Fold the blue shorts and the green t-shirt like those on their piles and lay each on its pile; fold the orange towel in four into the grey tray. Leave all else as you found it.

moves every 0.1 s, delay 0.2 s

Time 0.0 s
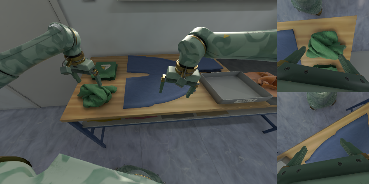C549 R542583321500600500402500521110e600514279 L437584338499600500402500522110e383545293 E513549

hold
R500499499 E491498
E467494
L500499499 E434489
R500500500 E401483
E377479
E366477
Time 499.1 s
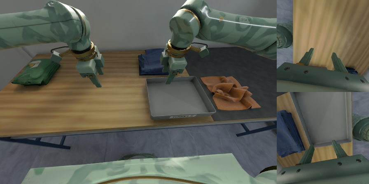C555 R535577327500600509505509400060e603528299 L460577324500600509495491600060e394522289 E498555

hold
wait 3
B500497500
B500492500
B500485500
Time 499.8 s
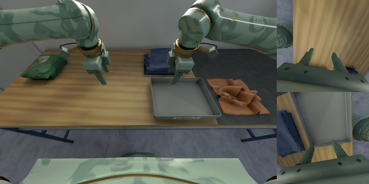C555 R538577326500600509501509400060e606528295 L463576325500600509499491600060e396522293 E500555

B500479500
B500473500
B500467500
B500462500
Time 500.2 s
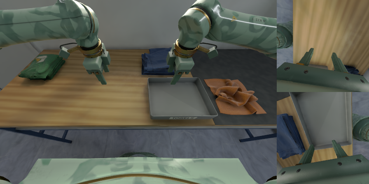C555 R538577326500600509501509400060e606528295 L463576325500600509499491600060e396522293 E500555

B500457500
B500453500
B499448501
B499445501
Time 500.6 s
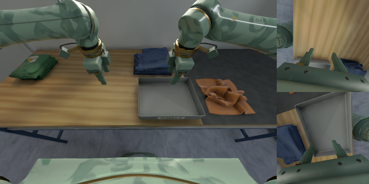C555 R538577326500600509501509400060e606528295 L463576325500600509499491600060e396522293 E500555

B500441500
B500439500
B500437500
B500436500
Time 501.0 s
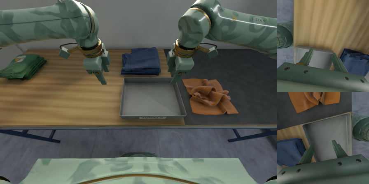C555 R538576326500600509501509400060e606528296 L463576325500600509499491600060e396522293 E500555

B500435500
B499435500
B499435500
B500436500
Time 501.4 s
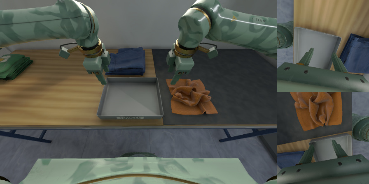C555 R538577326500600509501509400060e606528295 L463576325500600509499491600060e396522293 E500555

B500437500
B500439501
B500442501
B500446500
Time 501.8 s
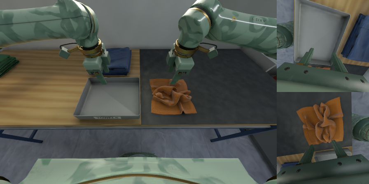C555 R538577326500600509501509400060e605528295 L463576325500600509499491600060e396522293 E500555

B499449500
B499453500
B500459500
B500464500
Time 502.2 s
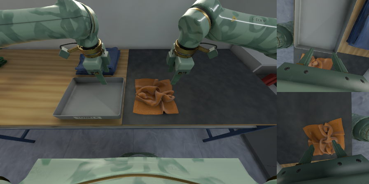C555 R538577326500600509501509400060e605528295 L463576325500600509499491600060e396522293 E500555

B500469500
B500474500
B500481500
B500487500
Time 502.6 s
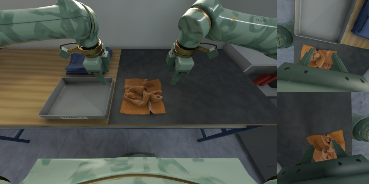C555 R538577326500600509501509400060e606528295 L463577325500600509499491600060e396522293 E500555

B500493500
hold
hold
hold
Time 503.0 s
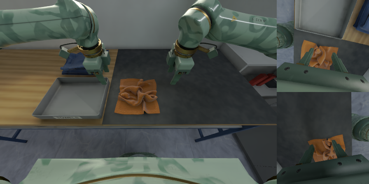C555 R538577326500600509501509400060e605528295 L463576325500600509499491600060e396522293 E500555

B500496500
B501486500
B501473500
B502461500
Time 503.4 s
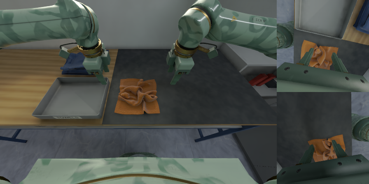C555 R538576326500600509501509400060e606528295 L463577325500600509499491600060e396522293 E500555

B502452500
B502448500
B502450500
B502456500
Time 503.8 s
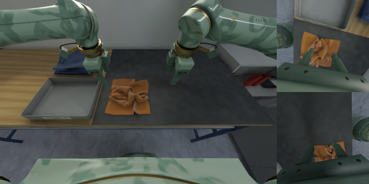C555 R538577326500600509501509400060e606528295 L463576325500600509499491600060e396522293 E500555

B502466500
B501479500
hold
hold
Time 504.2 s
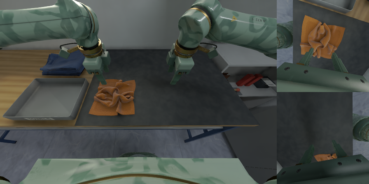C555 R538577326500600509501509400060e605528295 L463576325500600509499491600060e395522293 E500555

hold
hold
hold
hold
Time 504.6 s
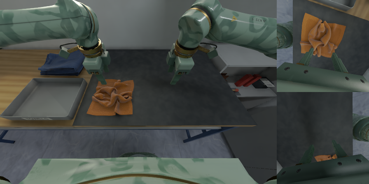C555 R538576326500600509501509400060e606528295 L463577325500600509499491600060e397522293 E500555

hold
hold
hold
R493503496500493500500 L505503504500507501500
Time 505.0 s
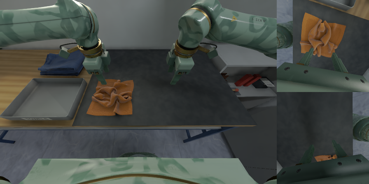C555 R538577326500600509501509400060e606528295 L463576325500600509499491600060e396522293 E500555

R484506492500485500500 L509506508499514501497
R481508490500482500500 L510508510499518501500
R482508490500483500497 L510508511499518501500
R481508490500483500500 L510508510499517501500
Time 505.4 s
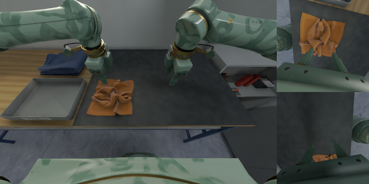C555 R535578324499600509512509401060e604529297 L465578327500600508509492599058e398523295 E500555

R481508491500482500500 L511508510499517501500
R482508491499482499500 L510508510499518501500
R482507490499483500500 L510507511500518501500
R482507490500483500500 L511507510500517501500
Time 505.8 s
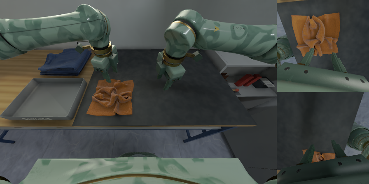C555 R527582320498600508537508407057e599530300 L469582331500600505535495594057e403528298 E500555

R482508490500482500500 L511508510499517501497
R481508490500482500500 L510508510499517501500
R481508490500483500497 L510508510499517501500
R481507490500483500500 L510507511500517501500
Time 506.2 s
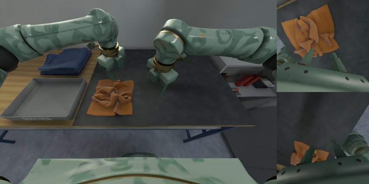C555 R519585316497600506560507420057e593531303 L474585336499600504558497581055e409533302 E500555

R482507490499483500500 L510508510500517501500
R482508491499483500500 L510508510500518501500
R482508491500482500500 L510508510499518501497
R482507490500482500500 L510507511499517501500
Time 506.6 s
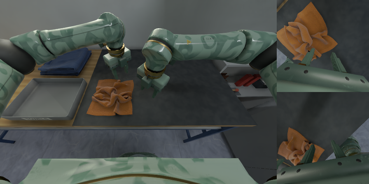C555 R511589312495600505578506438054e586532305 L478589341498600502577500564054e416537304 E500555

R482507490500483500497 L510507510499517501500
R482508490500483500497 L511507510500517501500
R482508490500483500500 L510508510500517501500
R482508490499482500500 L510508511500517501500
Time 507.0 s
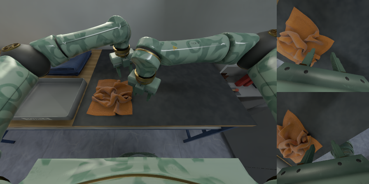C555 R503592308495600503592506461051e578533307 L482592345497600501591502541051e423541306 E500555

R482507490499483500500 L510508511499517501500
R481507491500483500500 L510508510499518501500
R483507491500484500500 L509507509500517501500
R489504494500490500500 L506504505500510500500
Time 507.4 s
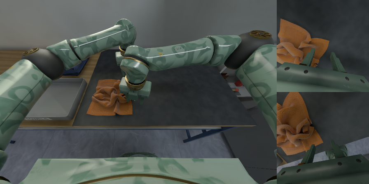C555 R495596304495600501599505486051e570534309 L487596350495600500598505517051e431545307 E500555

R496501498500496501500 L503501502
hold
hold
R500508499 L500507500
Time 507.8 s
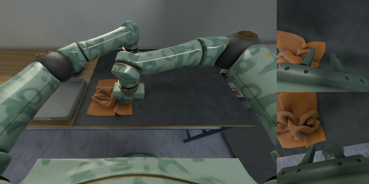C555 R490598302495600500600505501051e565534309 L489598353495600500600505501051e436547307 E500555

R500516498 L500515500
R499519498 L500520500
R499519498 L500519499
R499519498 L500519499
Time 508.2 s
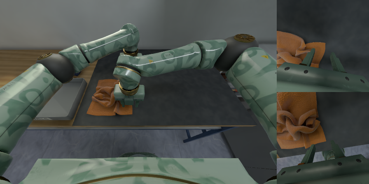C555 R491601302494600500600506501051e565537309 L489601353495600500600505501051e437549307 E500555

R499518499 L501518499
R500517500 L501517500
R500516499 L500516500
R500515499 L500515499
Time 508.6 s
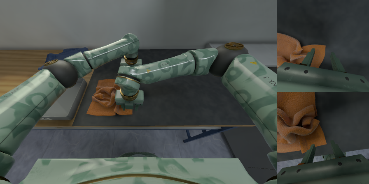C555 R490609301494600500600506501051e564542309 L489609353495600500600505501051e437554306 E500555

R500514499500500500494 L500514499500500500493
R499508500 L499508500
R498502500500500500495 L498503500501500501488
R497501500 L498502500
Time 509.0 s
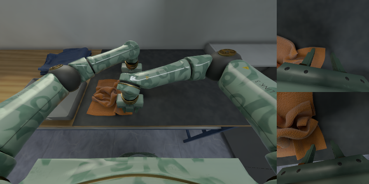C555 R490616301495600500600505501045e564546308 L490616353495600500600505501051e438557305 E500555

R498501499500500501494 L498501500500500500495
R497501499 L497501500
R498501500500500500492 L497502499500500500490
R497501500500500500500 L496502499500500501490
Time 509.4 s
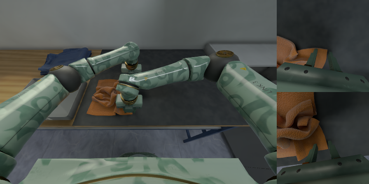C555 R489617301494600500600506501034e563547308 L489617353494600500600506501035e438558305 E500555

R498501500500500500496 L498502499500500500497
R497501500500500501500 L497502499500500500490
R498501500500500501493 L497502499499500500494
R497501500 L498502499499500501504
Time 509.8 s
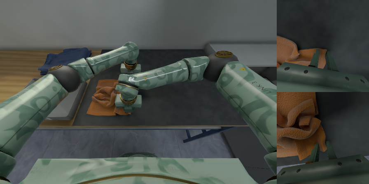C555 R488617301493600500600507501022e563547308 L487617353493600501600507501022e437558305 E500555

R498501500500500500496 L497502499500500501497
R497501500
R498502500500500500496 L496502499500500500493
R497502500 L496503499
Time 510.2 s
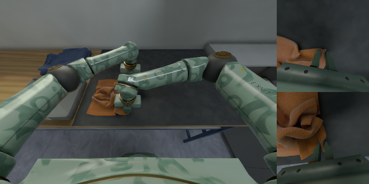C555 R487617301492600500600508502012e562547308 L486617353492600500600508501014e437558305 E500555

L497503499499500501500
R498502500
R498502500500500500495 L497502499
hold
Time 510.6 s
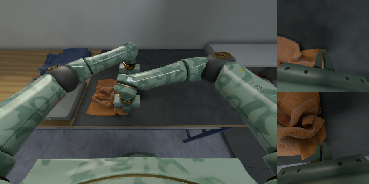C555 R486617301491600500600509501007e561548308 L486616353492600500600508501006e436558305 E500555

hold
hold
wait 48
R499494499500500499500 L496494500500499500500
R499485499500499498500 L496485500500498499500
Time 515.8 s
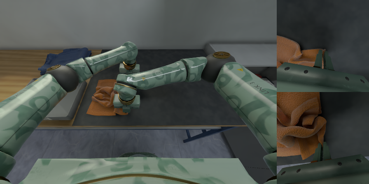C555 R486617301491600500600509501004e561548308 L485616353492600500600508501006e436558305 E500555

R499479499500498498500 L496479499500498498500
R500479499500498498500 L498478499500499497500
R501479500500499498500 L499479499500499497500
R500480500500499497500 L498480500500499498500
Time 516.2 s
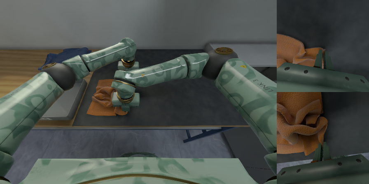C555 R486611301493600500600507503004e561544309 L485611353493600500600507503006e434555305 E500555

R500488499 L498488500500499499500
L500496499
hold
hold
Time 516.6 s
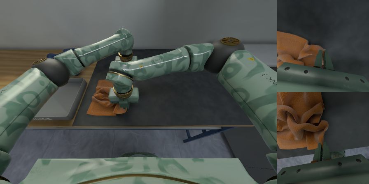C555 R486604301496600500600504504004e559538309 L484604353496600500600504504006e431551306 E500555

R500499500
hold
R502495500501498500500 L498494499500498500500
R506483502501495499500 L494482498501495499500
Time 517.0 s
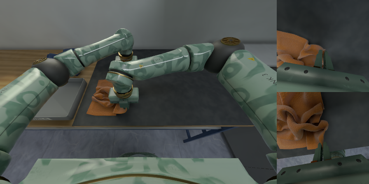C555 R486604301496600500600504504004e559538309 L484604353496600500600504505006e431551306 E500555

R510471503501492499500 L491471498502492499500
R512467503501490498500 L489467497501491499500
R512467503502490498500 L490467497501491499500
R512468504502491499500 L489467498501491499500
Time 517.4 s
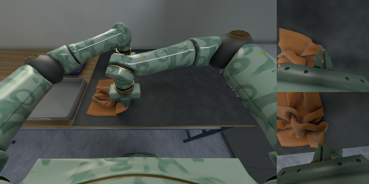C555 R488597302497600501599503511004e561533309 L482597353497600501599502511006e427548306 E500555

R512468504501491499500 L490467497501491499500
R512467504501490498500 L490467497501491499500
R512467503502490498500 L490467497501491499500
R511468503502491499500 L490467498501491499500
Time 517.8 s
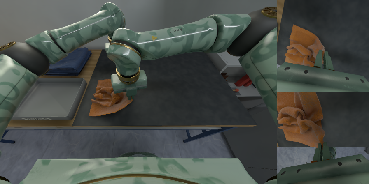C555 R493583304498600503597501524004e566522308 L477583352499600503597500525006e421538306 E500555

R513468505502489499500 L489467496502489499500
R518469509503486498500 L490469493503486498500
R522469511504484497500 L490469491503483498500
R524469512504482497500 L490469490503482498500
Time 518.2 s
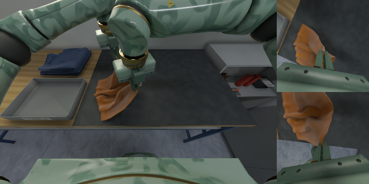C555 R498569306499600506592498539004e571512305 L473569351500600506592498539006e416529304 E500555

R524470512504482497500 L490469490504483498500
R523470512504482497500 L490469490504483498500
R523469512504482497500 L489469490504482498500
R523469513504482498500 L490470489503482498500
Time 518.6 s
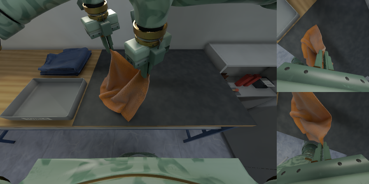C555 R508556311501599511579492560004e580502300 L468556347501599512579492560006e410519300 E500555

R523470512504483498500 L490470490503483498500
R523470512504482497500 L490470490504483498500
R523473513505482497500 L490472489504483497500
R522480512505482496500 L493479488504483496500
